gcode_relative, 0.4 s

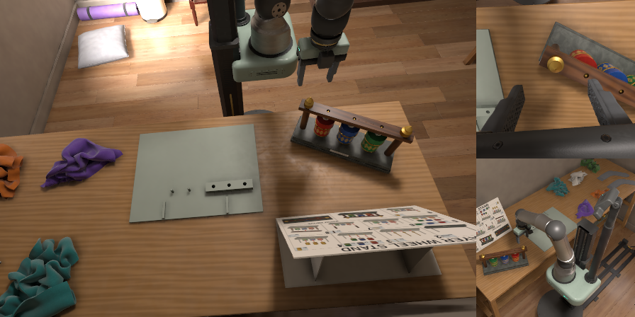R 117 -328 263, 0 -1 -100, 100 5 0, 70. Base. Camera -89 -856 833, -3 47 -88, 100 -6 -6

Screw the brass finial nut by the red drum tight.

G91 G1 X0.3 Y0.1 Z15.3
